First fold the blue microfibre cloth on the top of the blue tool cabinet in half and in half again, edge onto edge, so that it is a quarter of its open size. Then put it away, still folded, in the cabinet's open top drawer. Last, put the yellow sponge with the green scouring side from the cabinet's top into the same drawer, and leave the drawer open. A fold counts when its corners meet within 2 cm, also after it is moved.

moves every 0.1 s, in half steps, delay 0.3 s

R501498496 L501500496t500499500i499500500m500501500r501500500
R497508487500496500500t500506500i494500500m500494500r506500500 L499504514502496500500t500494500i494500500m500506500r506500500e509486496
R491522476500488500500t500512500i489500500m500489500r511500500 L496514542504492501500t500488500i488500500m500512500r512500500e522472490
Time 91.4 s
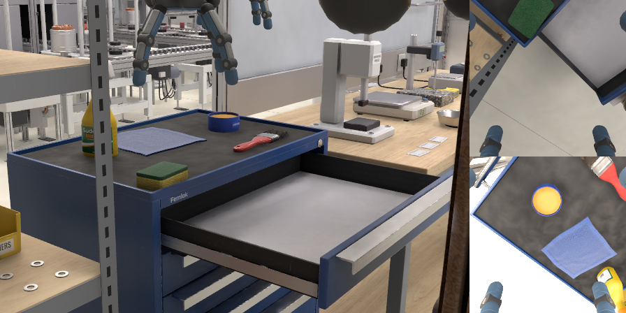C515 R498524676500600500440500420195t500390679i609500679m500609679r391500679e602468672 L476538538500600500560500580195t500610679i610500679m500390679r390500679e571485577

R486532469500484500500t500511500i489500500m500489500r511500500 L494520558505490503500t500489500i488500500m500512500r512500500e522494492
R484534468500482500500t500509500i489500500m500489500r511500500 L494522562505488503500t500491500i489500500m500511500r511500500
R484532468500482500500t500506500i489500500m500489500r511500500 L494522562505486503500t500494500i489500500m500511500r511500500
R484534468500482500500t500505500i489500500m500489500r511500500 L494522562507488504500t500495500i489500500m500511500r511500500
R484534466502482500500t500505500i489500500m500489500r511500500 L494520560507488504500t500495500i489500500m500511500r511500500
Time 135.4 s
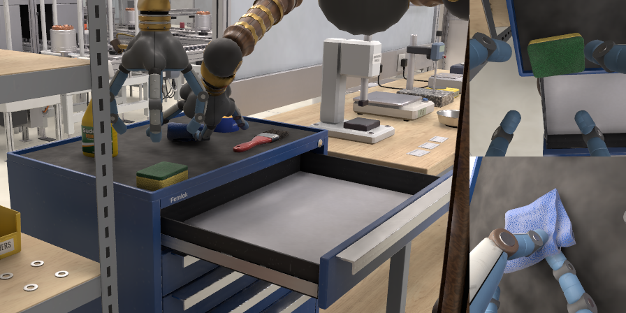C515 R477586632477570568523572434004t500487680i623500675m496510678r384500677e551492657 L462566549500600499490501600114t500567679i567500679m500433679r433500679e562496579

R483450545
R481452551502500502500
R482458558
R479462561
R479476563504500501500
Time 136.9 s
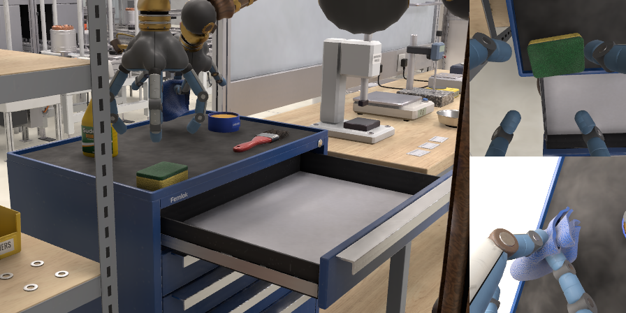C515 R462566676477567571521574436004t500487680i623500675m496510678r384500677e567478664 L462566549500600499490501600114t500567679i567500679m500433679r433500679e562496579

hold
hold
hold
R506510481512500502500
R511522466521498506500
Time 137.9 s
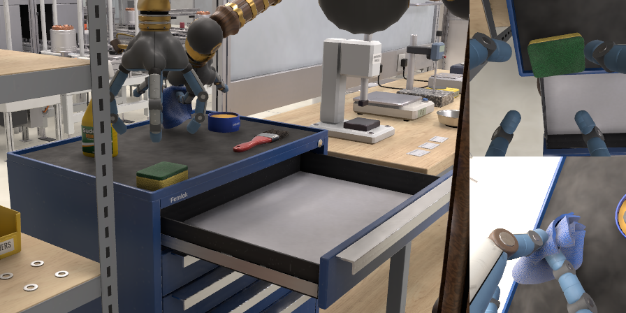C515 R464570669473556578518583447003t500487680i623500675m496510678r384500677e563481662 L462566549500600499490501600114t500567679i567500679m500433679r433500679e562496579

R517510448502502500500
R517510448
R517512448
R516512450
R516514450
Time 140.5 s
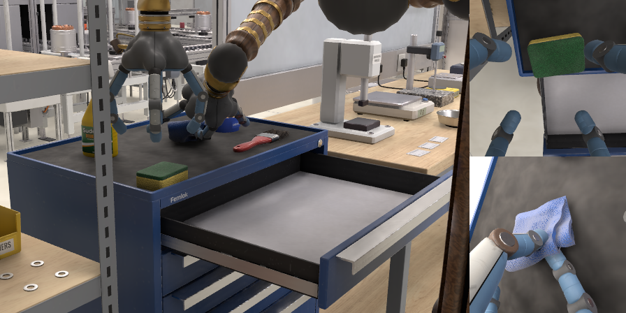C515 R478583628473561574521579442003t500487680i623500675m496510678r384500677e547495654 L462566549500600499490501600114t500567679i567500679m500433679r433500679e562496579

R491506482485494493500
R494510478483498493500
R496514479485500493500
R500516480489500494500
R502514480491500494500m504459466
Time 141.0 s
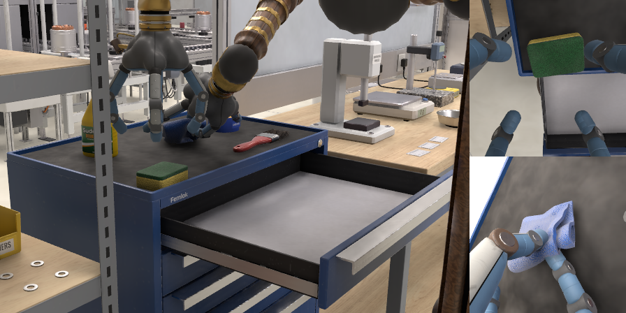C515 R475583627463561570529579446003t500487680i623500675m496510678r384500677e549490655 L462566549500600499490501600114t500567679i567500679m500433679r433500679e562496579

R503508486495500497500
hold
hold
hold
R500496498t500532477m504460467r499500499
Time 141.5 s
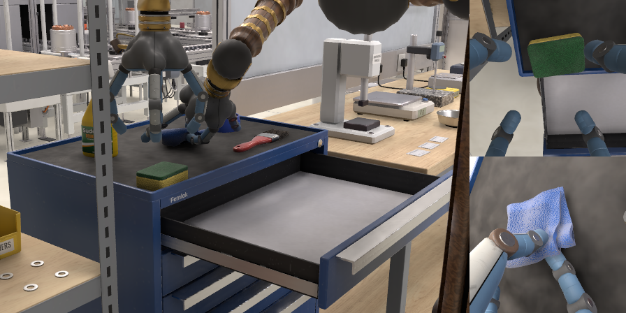C515 R475587622466570563533572439003t500487680i623500675m496510678r384500677e549493655 L462566549500600499490501600114t500567679i567500679m500433679r433500679e562496579

Rt500521484i509500494m504473479r491500495
R501496494t500500494i518500488m504499494r483500491
R502496492t500487499i524500482m504515501r477500486
R504498491t500485500i519500485m505518502r480500487
R504498491t500486502i510500492m504519504r485500488
R504498489t500494501i503500497m501509502
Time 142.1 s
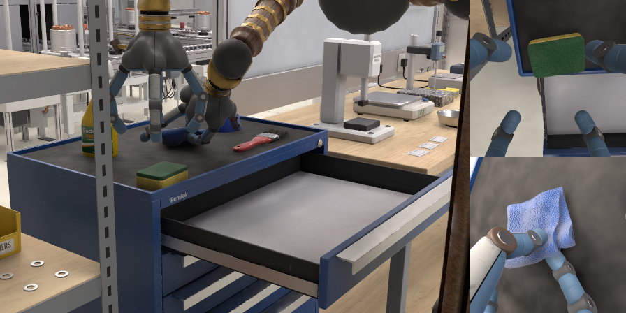C515 R475587622466570563533572439005t500486679i627500672m496510677r377500673e550493656 L462566549500600499490501600114t500567679i567500679m500433679r433500679e562496579

R507498485t500500501i501500499m500502500
R507500485t500502500i501500499m499498500r495500496
R507498487i503500497r495500496
R506498491
Rm500499500
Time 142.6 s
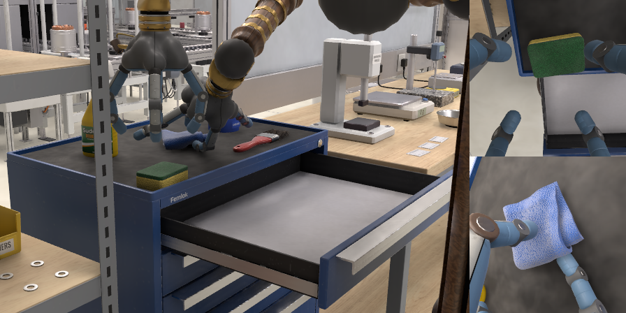C515 R476586620466570563533572439039t500471679i644500660m501530679r359500662e549493655 L462566549500600499490501600114t500567679i567500679m500433679r433500679e562496579

Ri504500497
hold
R501494496t500498500i502500498m500502500
R504476493496508501500t500492500m500508500
R508456491491516504500t500487500m500513500
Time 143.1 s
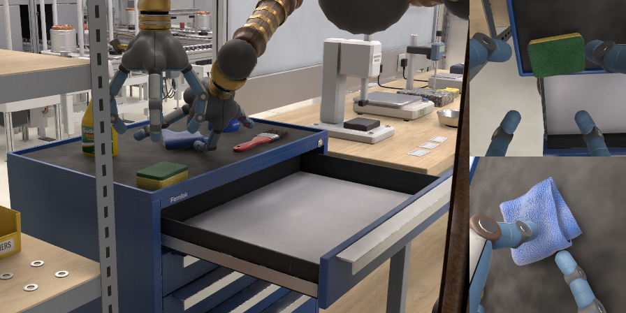C515 R477587618466570563533572439036t500472679i644500660m500527679r354500658e548493654 L462566549500600499490501600114t500567679i567500679m500433679r433500679e562496579

R507456495489524506500t500484500m500517500
R504466499489530506500t500488500m500514500e504496503
R500474502487532505500e497472495
R497478504486532507500e495470493
R497480505486532507500e502492500
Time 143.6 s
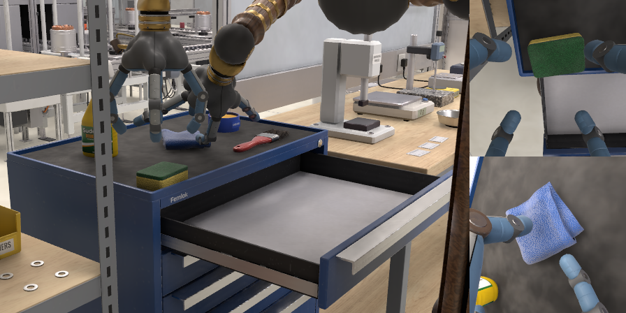C515 R478579617471573562524568431059t500460679i646500658m500539679r354500658e550492656 L462566549500600499490501600114t500567679i567500679m500433679r433500679e562496579

R498484510486532507500e512506511
R499486514486532507500e509482504
R498488512486532507500e506478501
R496488509486530507500e509496506
R496490509486530507500e512514511
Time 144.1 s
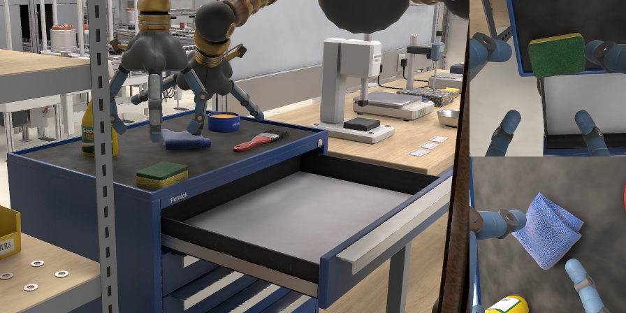C515 R478574620485580559495559419075t500453679i646500658m500547679r354500658e551488656 L462566549500600499490501600114t500567679i567500679m500433679r433500679e562496579

R494492509484532507500e509518508
R492496509485532505500
R493496507486530507500
R493498503486530507500
R493498503486532507500
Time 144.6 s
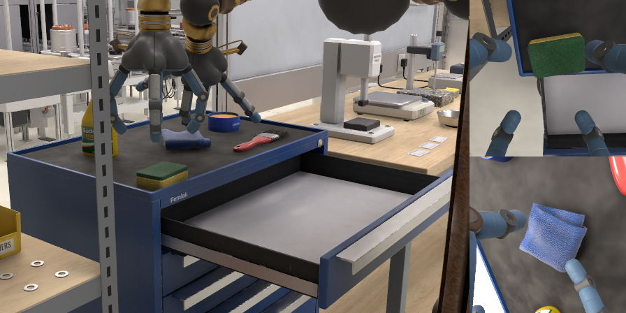C515 R477572623496587550466545418075t500453679i646500658m500547679r354500658e553487658 L462566549500600499490501600114t500567679i567500679m500433679r433500679e562496579

R491498504486532507500
R491498504486530507500
R493498505486530507500e507518506
R493500505486532507500
R491500504486532507500
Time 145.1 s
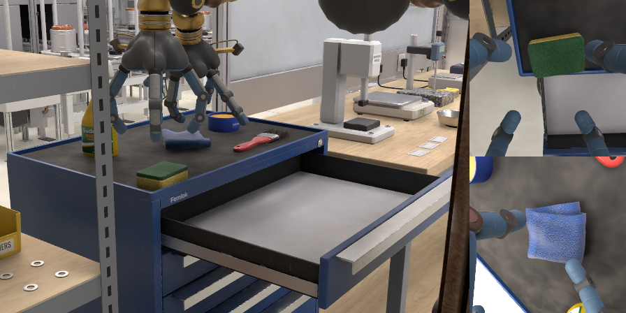C515 R475572625503593537439531427075t500453679i646500658m500547679r354500658e556493660 L462566549500600499490501600114t500567679i567500679m500433679r433500679e562496579

R491500504486532507500
R491502502486530507500
R491502504486530509500e516522509
R491504504486532509500e516518509
R491504502484532507500
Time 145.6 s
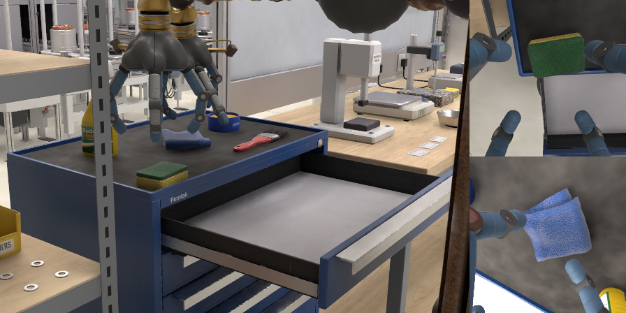C515 R473572626506597522417517447075t500453679i646500658m500547679r354500658e559499662 L462566549500600499490501600114t500567679i567500679m500433679r433500679e562496579

R489504502484530507500
R489504504486530507500
R491506502488528508500
R494504499493518505500
hold
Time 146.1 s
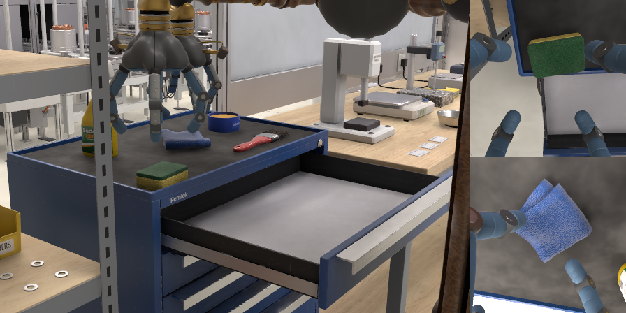C515 R470574627503600506404505473075t500453679i646500658m500547679r354500658e563505664 L462566549500600499490501600114t500567679i567500679m500433679r433500679e562496579

hold
hold
hold
R498524498500492500500t500503500m500497500
R495550497500486500500t500505499i499500501m500494499
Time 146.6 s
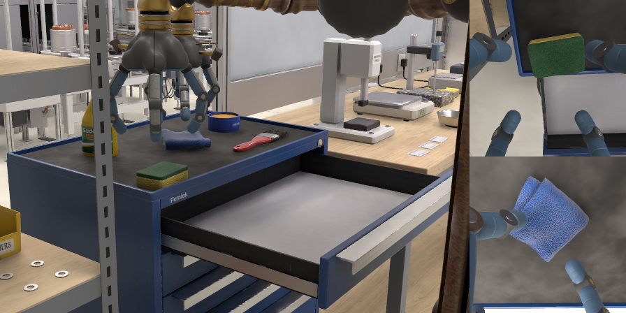C515 R468575628500600500401500487075t500453679i646500658m500547679r354500658e565508665 L462566549500600499490501600114t500567679i567500679m500433679r433500679e562496579

R495548497500488500500t500513495i494500505m500483494r503500503
R499534496500492502500t500503499i499500500m500496499r500501500
R501526496t500497501i501500499m500503501r500500499
R501522496i504500497e496508497
R501522496r499500499
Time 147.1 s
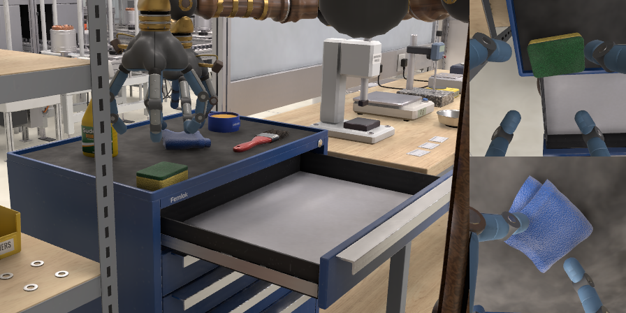C515 R467583628501600500402500479062t500459678i645500659m500541677r354500658e565513664 L462566549500600499490501600114t500567679i567500679m500433679r433500679e562497579

R500520498m500502501
R500512498
hold
hold
hold
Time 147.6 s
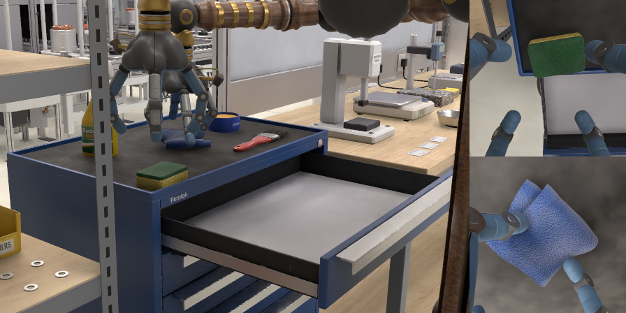C515 R467590628500600499402500478067t500457678i646500657m500543678r354500657e565517664 L462566549500600499490501600114t500567679i567500679m500433679r433500679e562496579

R500502498t500503501m500496501
R500504498m500496500
Rt500504500m500495500
R501504496t500505500m500494500
Rt500505500
R498504498t500504500m500495500
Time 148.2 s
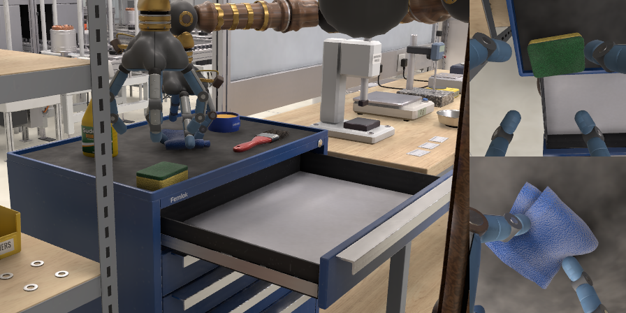C515 R467591628500600499402500478061t500460679i646500658m500540679r354500658e565517664 L462566549500600499490501600114t500567679i567500679m500433679r433500679e562496579

R498506498t500504501m500494500
Rt500504501
Rt500504501m500495500
Rt500498500m500494500
Rm500494500
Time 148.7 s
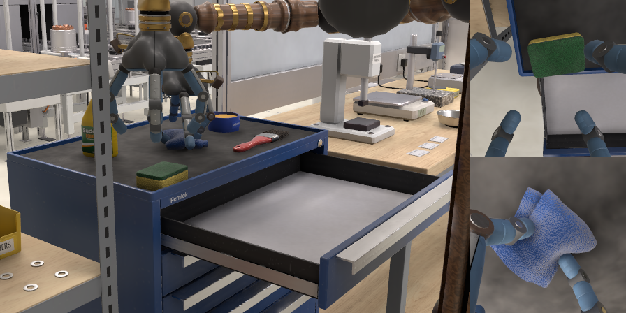C515 R467591628500600500402500478047t500467679i646500658m500533679r354500658e565517664 L462566549500600499490501600114t500567679i567500679m500433679r433500679e562497579

Rm500494499
R501506496m500494500
Rm500494500
Rm500495500
Rm500494499
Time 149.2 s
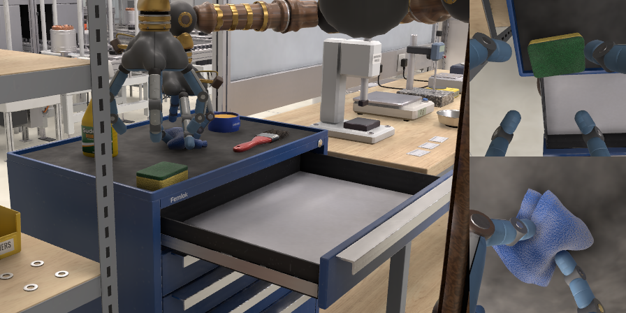C515 R467591628500600500402500478039t500467678i646500658m500526679r354500658e565517664 L462566549500600499490501600114t500567679i567500679m500433679r433500679e562497579

R500508498m500494499
Rm500494499
R503506496m500494500
Rm500494500
Rm500494499
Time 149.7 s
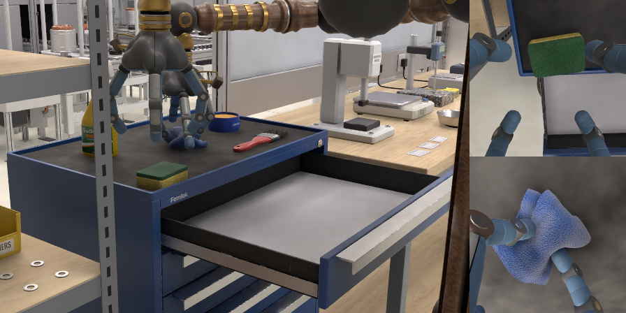C515 R467591628500600500402500478033t500467678i646500658m500520679r354500658e565517664 L462566549500600499490501600114t500567679i567500679m500433679r433500679e562497579

Rt500501500m500494497
Rt500513495i497500503m500478486r505500504
Rt500524488i493500506m500465474r507500506
Rt500527485i491500508m501462469r508500506
Ri492500507m501467472r508500506
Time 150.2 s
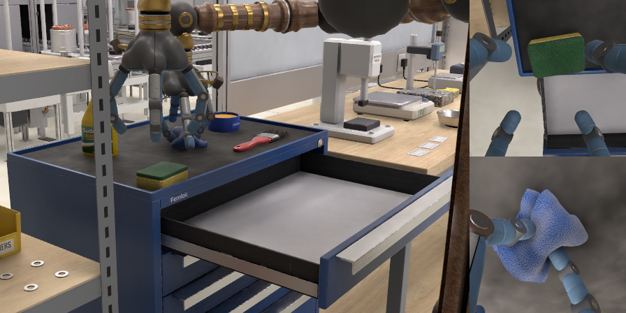C515 R467591628500600500402500478027t500468677i646500658m500514679r354500658e565517664 L462566549500600499490501600114t500567679i567500679m500433679r433500679e562497579

R498504498i492500506r508500506
Ri492500506r508500505
Ri494500504r508500505
Ri495500504r508500505
Ri497500502r508500505
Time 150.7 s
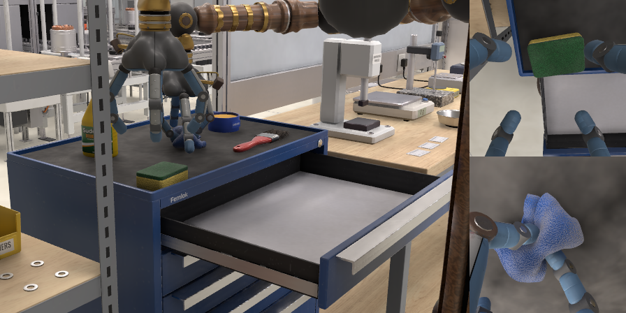C515 R467592628500600500402500478013t500474675i634500667m499507674r366500667e565518664 L462566549500600499490501600114t500567679i567500679m500433679r433500679e562497579

Ri498500501r509500505
R500498498i499500500r509500504 L500494498
R500486498r507500503e498486498 L500482498e494484501
R501470496i504500497e498470498 L501468496e494468501
R501454496r502500501e496458497 L501456496e494456501
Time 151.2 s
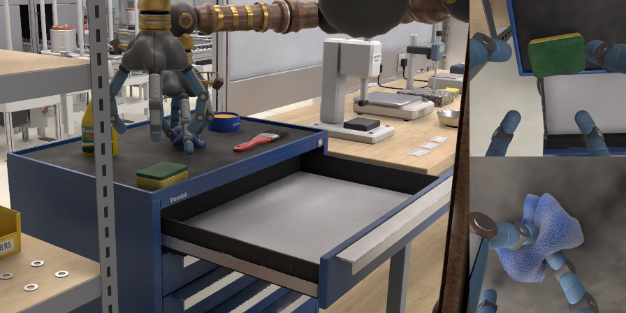C515 R467592628500600499402500478013t500474675i626500673m499507674r378500674e565518664 L462566549500600499490501600114t500567679i567500679m500433679r433500679e562496579

R501446496e496454499 L501446494e494452501
R501446496e496458499 L501448496e494456501
R500454498e496464497 L502458498e494462501
R500458498e495462497 L500458498e494462501
R500456498e495460497 L501458496e492460500
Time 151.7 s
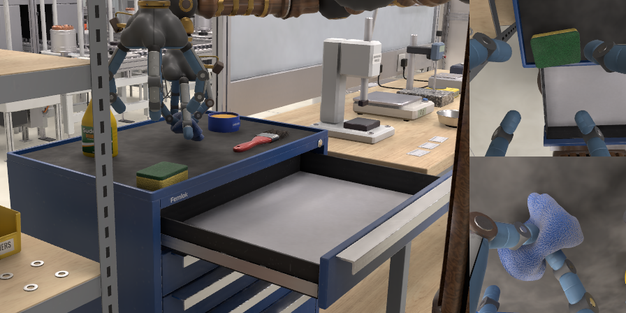C515 R467581628500600500402500478013t500474675i622500675m499507674r384500676e565508664 L462555549500600499490501600114t500567679i567500679m500433679r433500679e562487579

R501456496e495460497 L501458496e494460501
R501456496e495458497 L501456496e494460501
R501456496e495460497 L501456496e494460501
R500462498e496464497 L501464496e492464500
R500476498e496472497 L501478496e491474502
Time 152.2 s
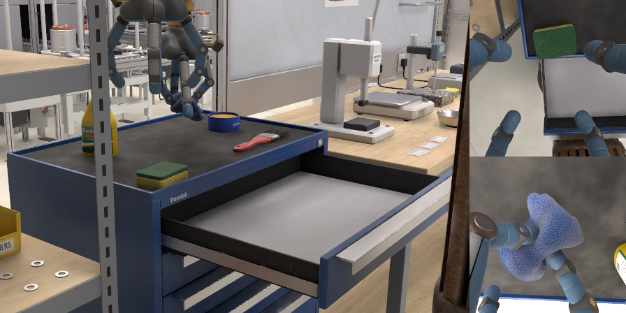C515 R467569628500600499402500478013t500474675i622500675m499507674r384500677e565497664 L462543549500600499490501600114t500567679i567500679m500433679r433500679e562475579

hold
R501498496
hold
hold
hold
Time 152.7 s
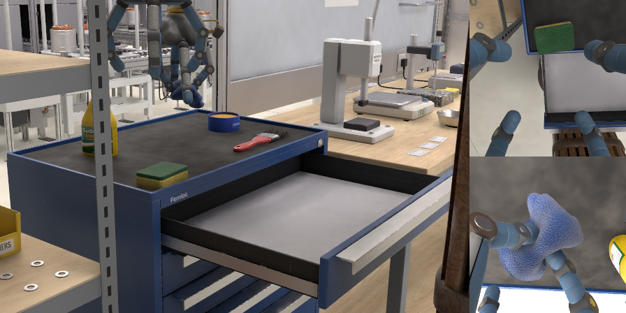C515 R467563628500600500402500478013t500474675i622500675m499507674r384500677e565488664 L462537549500600499490501600114t500567679i567500679m500433679r433500679e562466579

R538500475
R575504452
R591508445e549512520
R591510445
R586510446
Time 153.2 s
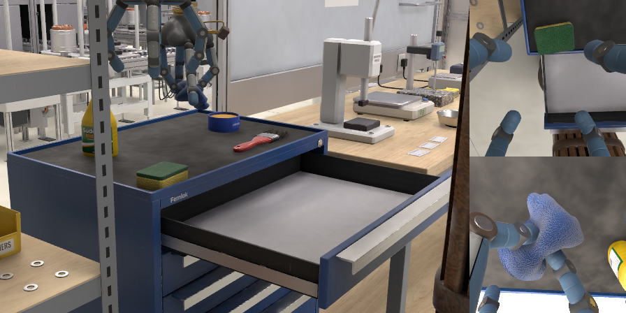C515 R473563624499600500402499478013t500474675i622500675m499507674r384500677e567489665 L462537549500600499490501600114t500567679i567500679m500433679r433500679e563466579

R586514446e539516510
R586514446
R587514444
R586516446
R586516446e530518502
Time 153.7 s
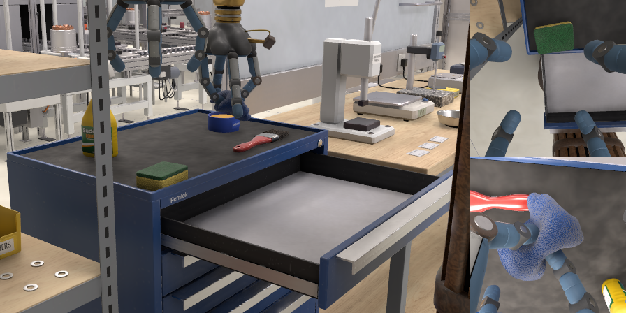C515 R497567610499600500402499478013t500474675i622500675m499507674r384500677e581493670 L462536549500600499490501600114t500567679i567500679m500433679r433500679e562467579

R584516446e528512504
R584520446
R584522446
R582526447
R576536448500500498500
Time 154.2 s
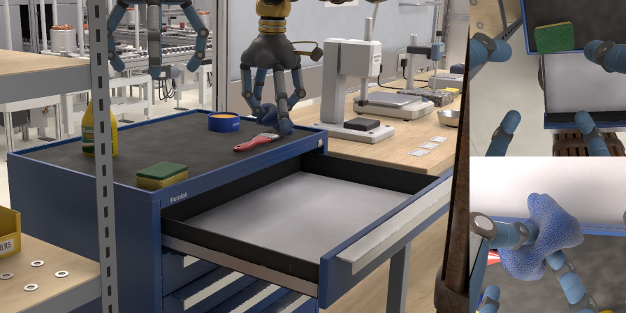C515 R521571596499600500402499478013t500474675i622500675m499507674r384500677e591498672 L462536549500600499490501600114t500567679i567500679m500433679r433500679e562467579

R569548453
R553564462e517538489
R537578471e517538489
R527586479
R522586484
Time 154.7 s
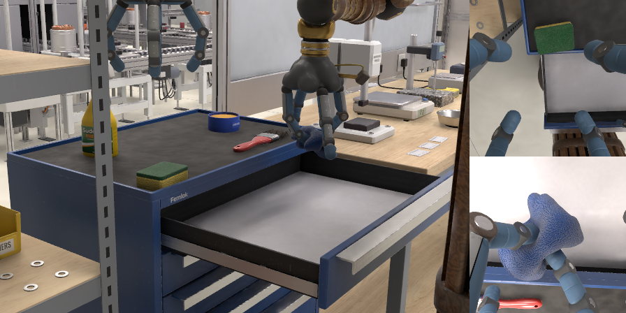C515 R542583582499600500402499478013t500474675i622500675m499507674r384500677e598508670 L462536549500600499490501600114t500567679i567500679m500433679r433500679e562467579

R517584485
R513580488
R506558493
R499534494
R495524495
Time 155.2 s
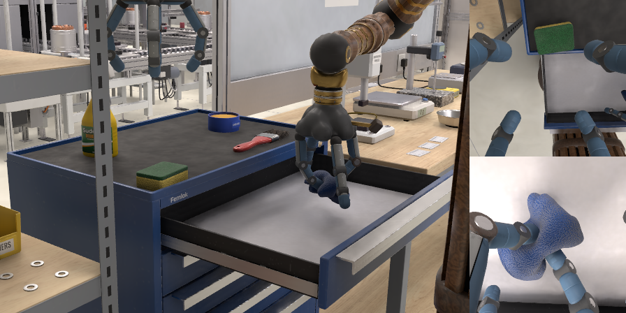C515 R549607578500600500402500478013t500474675i622500675m499507674r384500677e602520665 L462536549500600499490501600114t500567679i567500679m500433679r433500679e562467579

R491522494
R485516495
R480510496
R489504496
hold
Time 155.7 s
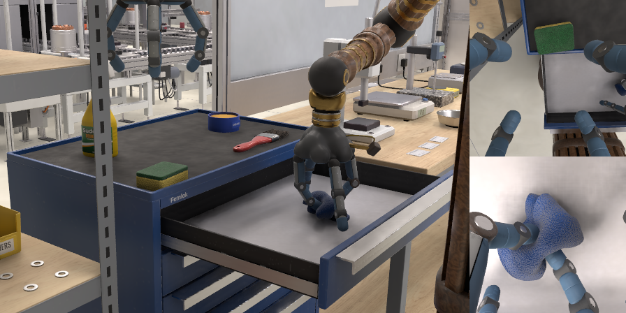C515 R547617577500600500402500478013t500474675i622500675m499507674r384500677e602525663 L462536549500600499490501600114t500567679i567500679m500433679r433500679e562467579

R500500498
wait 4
R498500498
hold
hold
hold
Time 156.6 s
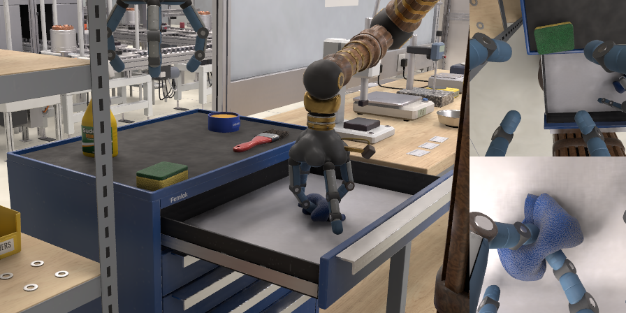C515 R545618577500600500402500478013t500474675i622500675m499507674r384500677e600527662 L462536549500600499490501600114t500567679i567500679m500433679r433500679e562467579

Rt500518489i508500495m501474478r498500499
R502500498t500500498i509500494m501502495r487500493
Rt500479503i516500489m501535504r479500488
R500498498t500472504i521500484m501547505r477500486
R501494496t500471504m501547504r481500487
R501494496t500479502i510500492m500526502r489500491
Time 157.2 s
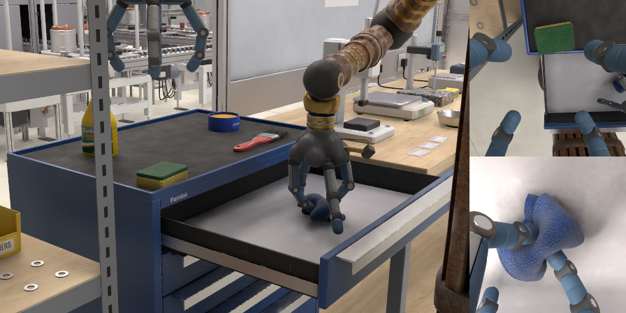C515 R545618577500600500402500478019t500472675i626500673m499511674r377500673e600527662 L462536549500600499490501600114t500567679i567500679m500433679r433500679e562467579

R500496498t500487500i504500497m500508500
R500496498t500493500m500499500r498500498
R500496498t500498500
R501494496t500501500
Rt500503500m500499500
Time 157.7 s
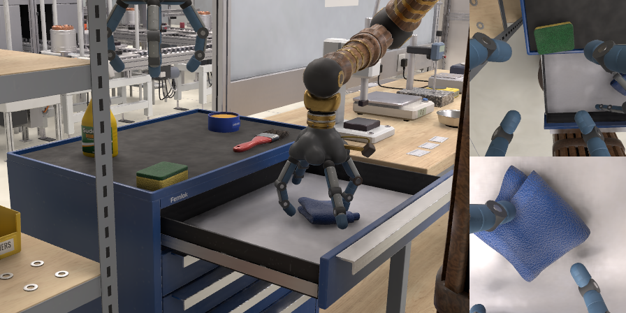C515 R545617577500600500402500478100t500438679i646500658m500557679r355500658e600526662 L462536549500600499490501600114t500567679i567500679m500433679r433500679e562467579

Rt500505500
R500498498t500507500
Rt500506500
hold
hold
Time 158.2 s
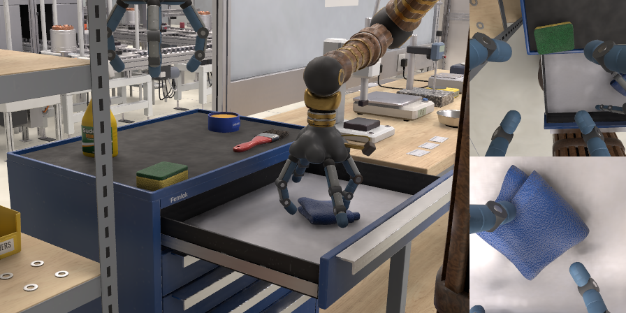C515 R545616577500600500402500478095t500440679i645500659m500555679r354500657e600526662 L462536549500600499490501600114t500567679i567500679m500433679r433500679e562467579

R500482498
R500464498e496480511
R502450498
R504440503500500500500
R507426507
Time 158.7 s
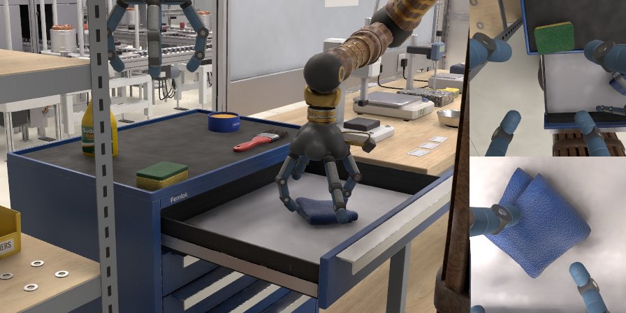C515 R545613577500600500402499478091t500445679i645500659m500555679r354500657e600525662 L462536549500600499490501600114t500567679i567500679m500433679r433500679e562467579

R512422511
R509450506
hold
hold
hold
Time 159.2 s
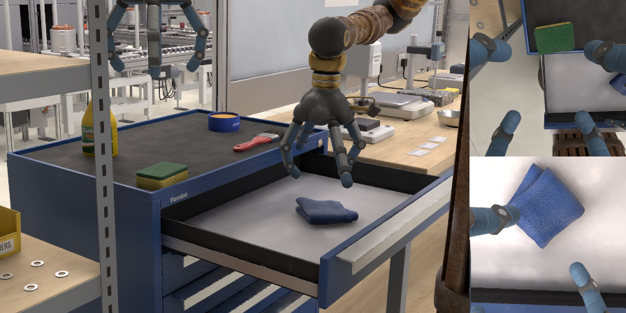C515 R547595579499600499402499478091t500445679i645500659m500555679r354500657e601517667 L462536549500600499490501600114t500567679i567500679m500433679r433500679e562467579

R500498498t500513500m500490500r499500498
Rt500510504m500493502r508500506
Rt500510504m500493502r516500512
Rt500512502m500493502r516500512
Rt500517498m500492501r516500511
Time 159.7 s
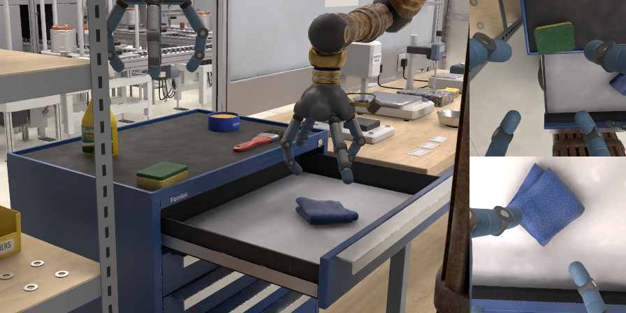C515 R547595579499600499402499478080t500451679i645500659m500551679r355500657e601516667 L462536549500600499490501600114t500567679i567500679m500433679r433500679e562467579

Rt500520496m500492501r517500509
Rt500513497m500492501r514500507
Rm500491500r511500505
Rm500490499r509500503
Rm500488498r507500502
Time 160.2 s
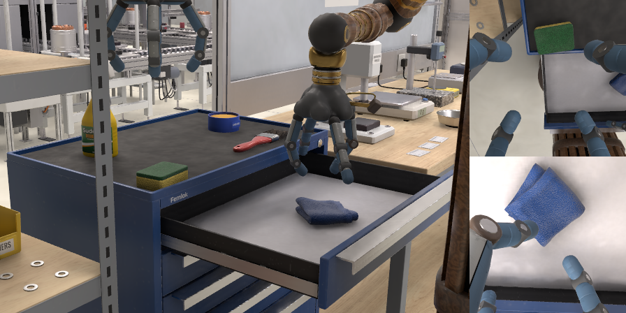C515 R547595579500600499402499478047t500474680i645500659m500541682r379500674e601516667 L462536549500600499490501600114t500567679i567500679m500433679r433500679e562467579

Rm500488497r506500502
Rr506500501
R496504499r506500501
R480522510r505500501
R463542521r506500500
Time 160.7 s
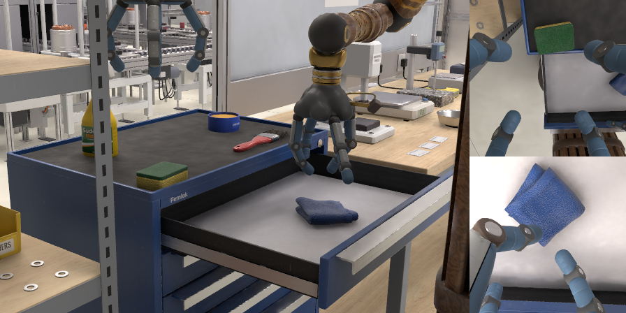C515 R547595579499600499402499478028t500478679i645500659m500525680r391500678e601516667 L462536549500600499490501600114t500567679i567500679m500433679r433500679e562467579

R460552525r506500500
R465554521r505500500e493504496
R480544510500500500500r506500500e495506497
R494530501r506500500 L501498496
R501524496r506500500
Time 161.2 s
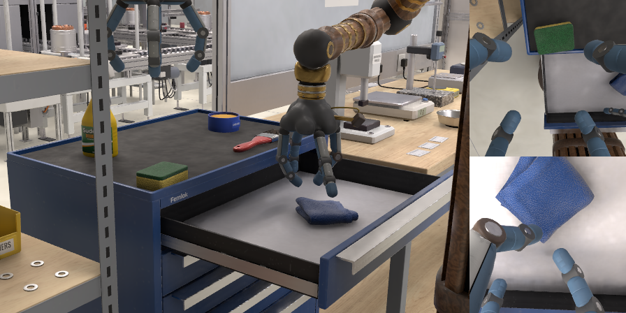C515 R540605584500600499402500478025t500478679i645500659m500522679r401500679e601517667 L462536549500600499490501600114t500567679i567500679m500433679r433500679e562467579

R503524496r505500500
R500524498r504500500
R500522498
R501514496
hold
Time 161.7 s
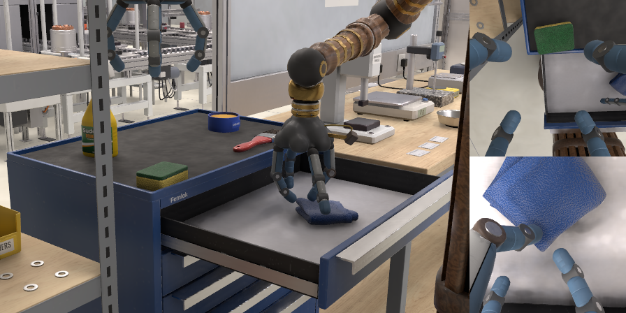C515 R538614585500600499402500478025t500478679i645500659m500522679r408500679e600520665 L462536549500600499490501600114t500567679i567500679m500433679r433500679e562467579

R500498498502500500500
R500498498
hold
Rm500492499
Rm500491498
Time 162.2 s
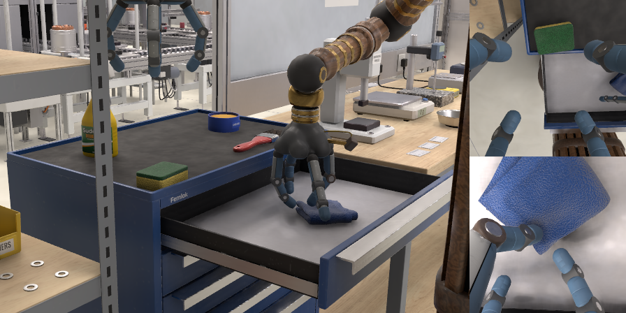C515 R538616586500600500402500478025t500478679i645500659m500522679r410500679e600522664 L462536549500600499490501600114t500567679i567500679m500433679r433500679e562467579

Rm500490497
Rm500489495
Rm500489495
Rm500489495
Rm500491496
hold
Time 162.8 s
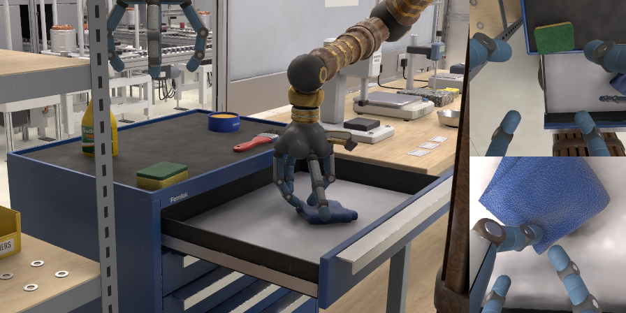C515 R538616586500600500402500478014t500478679i645500659m500512676r410500679e600522664 L462536549500600499490501600114t500567679i567500679m500433679r433500679e562467579

hold
hold
R500494498
R498488498
R497486495500498500500
